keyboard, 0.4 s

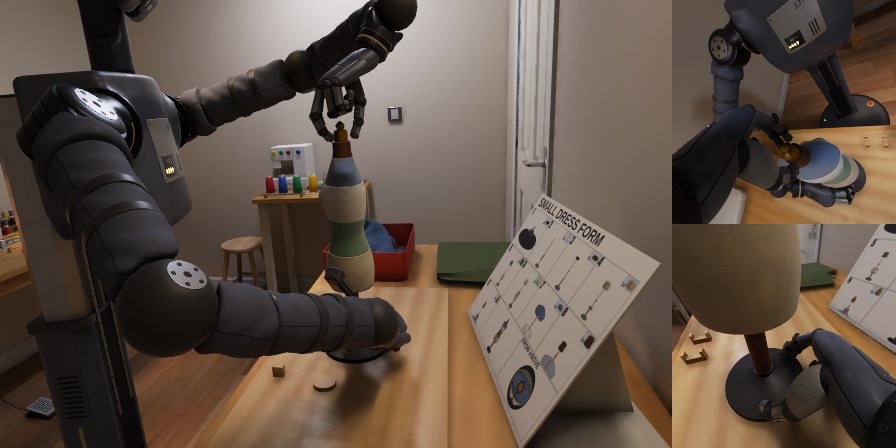R 22 436 784, -39 76 52, 73 -9 68, 70, tips 21 4 124, 24 88 126, 8 90 124, -10 41 65, -21 40 58. L 6 45 807, 0 100 0, 95 0 30, 31, tips 15 -24 124, 24 -69 125, 7 -70 126, -10 -41 63, -22 -40 56. Base. Camera 1270, -2 25 97, 100 8 0

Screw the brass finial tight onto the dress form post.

R> x2 L> a1 w2 q43 ring 0 0 2 little 0 0 2
